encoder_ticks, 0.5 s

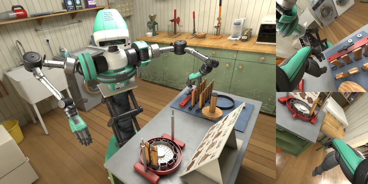R joints 25 116 -48 135 -119 20 -141, 367 -345 137, 0 -1 -100, 96 26 0, 96, tips 15 -12 123, 21 105 125, 4 106 125, -12 107 122, -28 104 102. L joints 105 78 -104 86 116 -113 -139, 365 445 200, 2 -1 -100, 87 50 1, 24, tips 15 -27 124, 24 -66 125, 7 -66 125, -10 -40 66, -22 -39 60. Torso joints 258. Base. Camera 1156 -315 808, -80 33 -50, 43 90 -10
2330,3368,1501,3583,699,2272,439,96,15,-12,123,21,105,125,4,106,125,-12,107,122,-28,104,102,3248,2933,862,3023,3371,765,464,24,15,-27,124,24,-66,125,7,-66,125,-10,-40,66,-22,-39,60,258,0,0,2048

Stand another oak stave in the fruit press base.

2331,3369,1500,3585,698,2272,441,96,15,-12,123,21,105,125,4,106,125,-13,107,122,-28,104,102,3303,2957,773,3030,3329,757,368,24,15,-27,124,24,-66,125,7,-66,125,-10,-40,66,-21,-39,60,258,0,0,2048
